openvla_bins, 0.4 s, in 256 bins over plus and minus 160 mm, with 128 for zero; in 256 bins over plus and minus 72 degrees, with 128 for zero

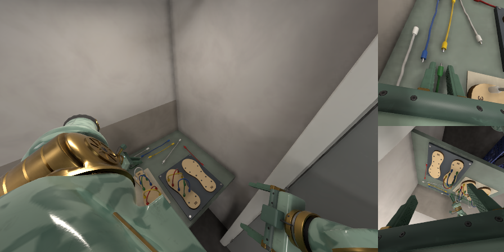R 175 226 358, -31 23 92, -37 86 -34, 100. L -320 222 806, 55 22 81, 66 47 -58, 22. Base. Head 46 39. Camera 707, 0 -78 -63

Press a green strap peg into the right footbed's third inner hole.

128 128 128 128 128 128 232 129 138 135 128 128 127 0 128 128 128 128 128
